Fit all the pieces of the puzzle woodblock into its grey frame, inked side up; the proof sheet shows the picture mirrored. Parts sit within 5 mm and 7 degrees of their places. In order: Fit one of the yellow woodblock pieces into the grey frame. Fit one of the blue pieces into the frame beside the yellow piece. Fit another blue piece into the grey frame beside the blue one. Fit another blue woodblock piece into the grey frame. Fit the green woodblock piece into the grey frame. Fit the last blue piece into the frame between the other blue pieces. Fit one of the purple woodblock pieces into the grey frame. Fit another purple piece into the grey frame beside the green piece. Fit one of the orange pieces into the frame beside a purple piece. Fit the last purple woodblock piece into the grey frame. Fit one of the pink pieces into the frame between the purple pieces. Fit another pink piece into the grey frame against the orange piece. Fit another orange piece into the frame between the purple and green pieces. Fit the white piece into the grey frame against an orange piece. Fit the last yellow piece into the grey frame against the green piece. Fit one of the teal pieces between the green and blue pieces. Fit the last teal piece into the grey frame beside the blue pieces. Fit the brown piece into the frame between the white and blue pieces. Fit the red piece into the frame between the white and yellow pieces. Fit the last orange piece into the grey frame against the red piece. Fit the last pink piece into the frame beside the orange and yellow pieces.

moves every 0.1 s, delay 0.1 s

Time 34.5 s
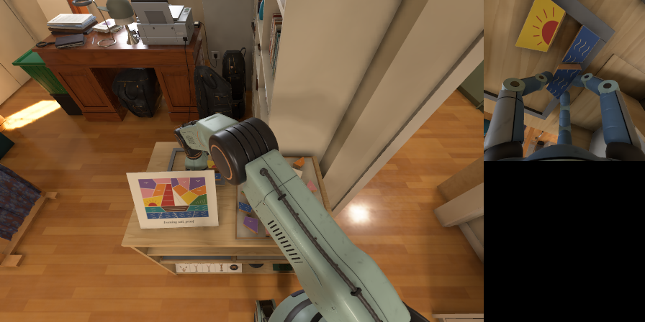C553 R455684374498600506500506400032t500471647i517512645m482512645e500574312

R500506500
R500506500
R500506500
R500505500
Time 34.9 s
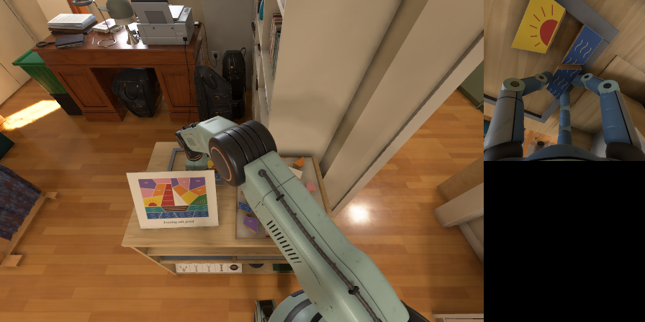C553 R455687374498600506500506400032t500471647i517512645m482512645e499576313

R501505500
R502504499
R502503498
R502502499
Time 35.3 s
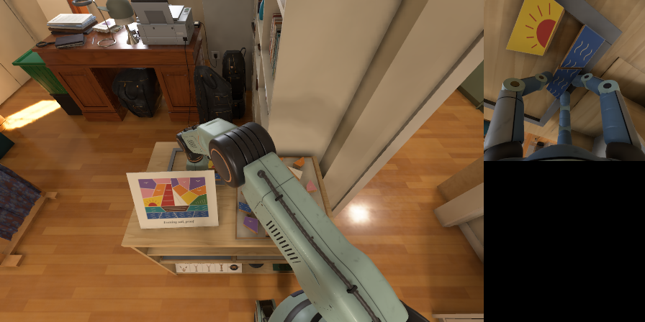C553 R455689374499600506500506400032t500471647i517512645m482512645e499578313

hold
R501501500
hold
hold
hold
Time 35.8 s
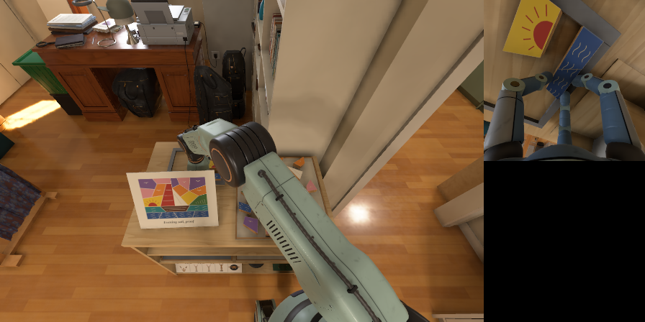C553 R456690374498600506500506400033t500470647i517512645m482512645e499578313

Rt500505498i499496499m501497499
Rt500501500i500499500m500499500
Rt500498500i502501500m498501500
Rt500496500i504502500m496502500
Rt500496500i504502500m496502500
hold
Rt500501500i505502501m495502501
Ri505502501m495502501
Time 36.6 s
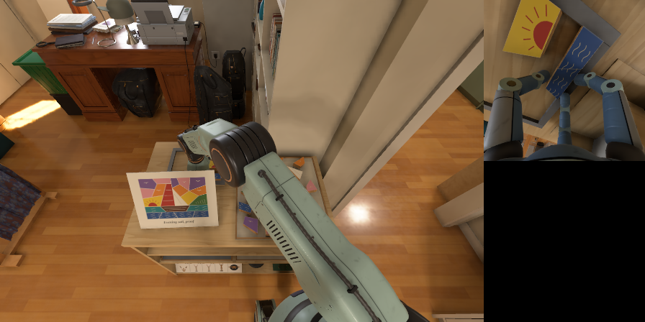C553 R456690374498600506500506400041t500466647i521514645m478514645e500578313

R500499499i505501501
Ri504501501m497501501
R500495500
R500486501
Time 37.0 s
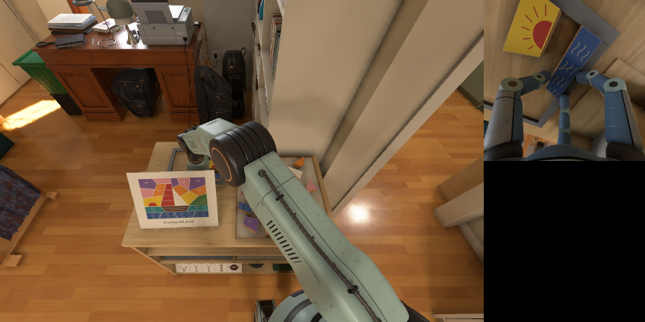C553 R456689373498600506500506400046t500468647i526516646m474516646e500577313

R506479501m499500500
R520480502499502500500
R536484501499505500500
R549492498499508500500
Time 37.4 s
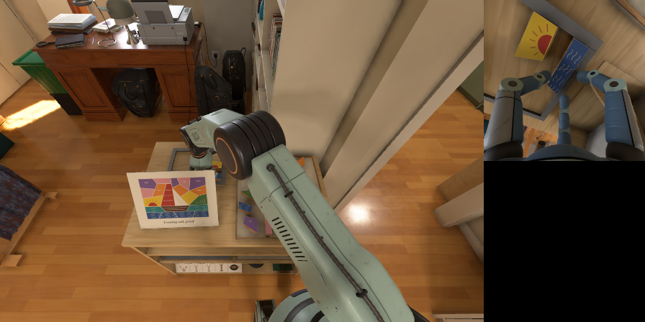C553 R462681374498600506497506400047t500468647i527516646m473516647e503570313

R556498492498509500500
R556500483498510500500
R552499472498510499500
R546499461498511499500
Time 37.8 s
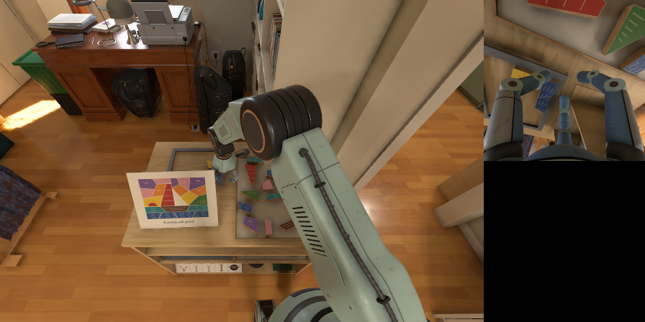C553 R486680368498600504483504402048t500468647i527516646m473516647e514558313

R536499455498510499500
R526499454498508499500
R518500457498507499500
R511503461498506499500
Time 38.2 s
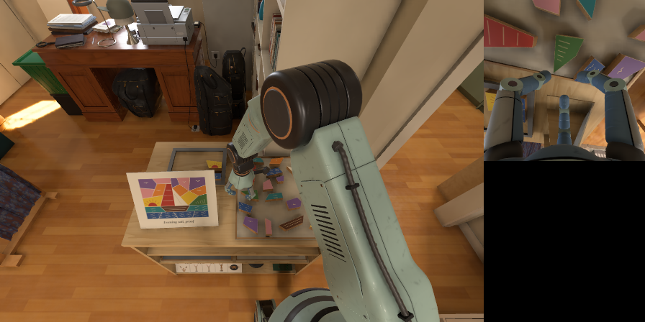C553 R500680349499600502470502405048t500468647i527516646m473516647e521545308

R506507469499504500500
R503511481499502500500
R501511491
hold
